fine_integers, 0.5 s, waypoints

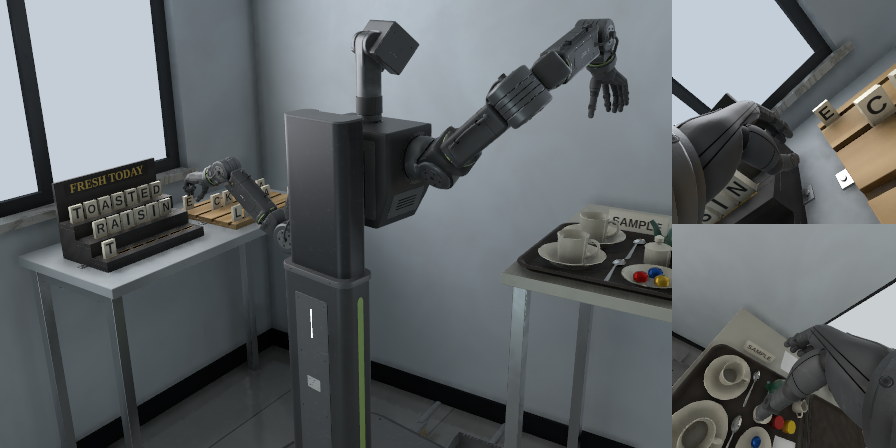R 360 -439 419, 0 0 -100, 100 0 0, 81, tips 13 -10 103, 18 89 104, 3 90 105, -11 90 102, -24 88 86. L -4 712 83, -7 46 -88, 14 -87 -47, 22, tips 13 -22 104, 20 -56 106, 6 -56 106, -8 -33 56, -18 -33 50. Base. Camera -1222 -1163 713, 67 67 -32, 70 -71 -3
36050,-43891,41927,-22195,-22199,-10,8060,1254,-1036,10329,1775,8900,10427,331,8963,10528,-1055,8991,10218,-2366,8785,8576,-390,71241,8255,-26496,-2060,518,2158,1277,-2212,10417,2018,-5625,10553,573,-5635,10554,-809,-3343,5557,-1791,-3290,4994,0,0,0

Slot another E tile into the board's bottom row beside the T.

36050,-43891,41927,-22203,-22205,4,8060,1252,-1034,10329,1776,8898,10428,330,8961,10528,-1056,8989,10218,-2366,8784,8576,3887,82542,7055,-26452,-1997,538,2159,1292,-2219,10418,2016,-5631,10552,567,-5567,10554,-812,-3336,5558,-1777,-3290,4998,8,-10,-4
